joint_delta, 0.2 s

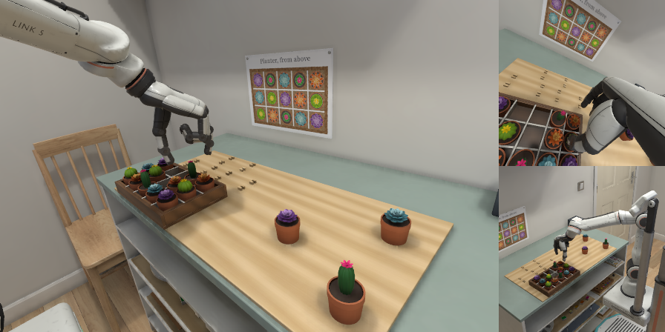R joints -32 -8 116 -47 55 51, 532 212 147, 1 9 -100, 96 -28 -1, 51, tips 21 16 177, 22 116 178, 9 62 105, -14 57 94, -30 56 84. Torso joints 349. Base. Camera 201 -396 375, 61 70 -39, 72 -68 -10

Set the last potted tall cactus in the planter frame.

R595451548624406334501t501500500i500500500m500500500r500500500l500500500 B500500500
